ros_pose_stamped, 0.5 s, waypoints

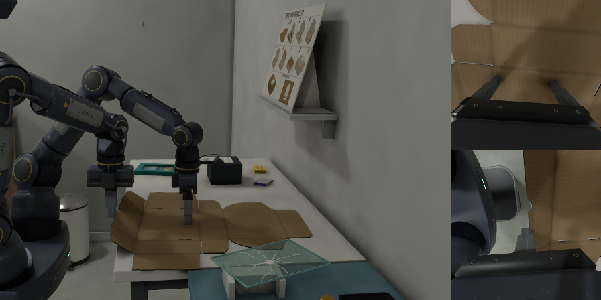R 318 -59 54, -1 -1 -100, 100 0 -1, 0. L 515 46 15, 1 0 -100, 0 -100 0, 110. Base. Camera 505 -1268 496, 8 97 -22, 100 -8 3
right_pose: {position: {x: 0.3179, y: -0.0587, z: 0.0542}, orientation: {x: -0.707, y: -0.707, z: 0.007, w: 0.001}}
right_gripper: {position: 0.0000}
left_pose: {position: {x: 0.5148, y: 0.0457, z: 0.0148}, orientation: {x: 1.000, y: -0.002, z: 0.006, w: 0.000}}
left_gripper: {position: 0.1099}
base: {forward: 0.0000, left: 0.0000, turn_left: 0.000}

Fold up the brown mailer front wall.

right_pose: {position: {x: 0.3657, y: -0.0575, z: 0.0690}, orientation: {x: -0.707, y: -0.707, z: -0.001, w: -0.002}}
left_pose: {position: {x: 0.5111, y: 0.0455, z: 0.0029}, orientation: {x: 1.000, y: -0.004, z: -0.001, w: -0.001}}
left_gripper: {position: 0.1100}
